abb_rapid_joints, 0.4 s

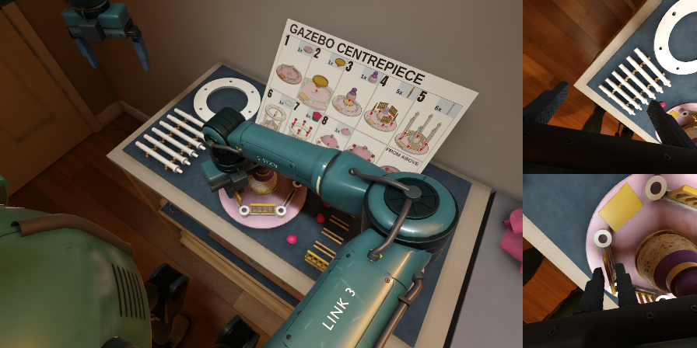R joints 93 11 -106 98 -89 74 22, 394 18 67, 0 0 -100, 90 -43 0, 17. L joints 102 68 -89 100 -83 101 -117, 439 364 229, 0 -1 -100, 50 -86 1, 110. Torso joints 371. Base. Camera 168 -213 647, 43 30 -85, 57 -82 0
T_ROB_R: MoveAbsJ [92.7,11.2,-105.9,98.5,-89.5,74.3,22.3], vmax, fine, tool0;
T_ROB_R: g_MoveTo 17.1;
T_ROB_L: MoveAbsJ [102.2,68.0,-88.7,100.3,-82.9,101.2,-116.6], vmax, fine, tool0;
T_ROB_L: g_MoveTo 110.0;
Set_torso [370.6];
Set_base [0.0,0.0,0.0];

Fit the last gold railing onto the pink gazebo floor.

T_ROB_R: MoveAbsJ [95.3,15.6,-104.3,102.8,-87.7,76.1,19.2], vmax, fine, tool0;
T_ROB_L: MoveAbsJ [102.2,67.9,-88.7,100.3,-82.9,101.2,-116.5], vmax, fine, tool0;
Set_base [-0.1,0.0,0.0];
